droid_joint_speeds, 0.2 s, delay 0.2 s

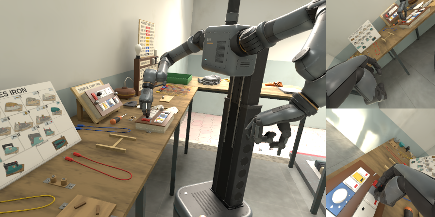R joints 31 57 -62 119 48 -44 9, 469 -73 79, -1 0 -100, 51 86 -1, 12, tips 17 30 123, 25 59 124, 6 58 125, -13 41 58. L joints 52 118 -91 87 164 -54 -94, 349 607 201, 0 -1 -100, -77 64 0, 11, tips 17 -27 108, 26 -66 109, 6 -44 75, -13 -40 67. Torso joints 759. Base. Camera 818 999 463, -36 -88 -30, -93 36 6

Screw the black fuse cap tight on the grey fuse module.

[-0.43, -0.86, 0.14, -0.14, -1.48, -1.32, 1.71, 1.00, 0.000, 0.000, 0.000, 0.000, 0.000, 0.000, 0.000, 0.000, 0.000, 0.000, 0.000, 0.000, 0.00, 0.00, 0.00, 0.00, 0.00, -0.01, 0.00, 0.89, 0.000, 0.000, 0.000, 0.000, 0.000, 0.000, 0.000, 0.000, 0.000, 0.000, 0.000, 0.000, 0.000, 0.000, 0.000, 0.00]
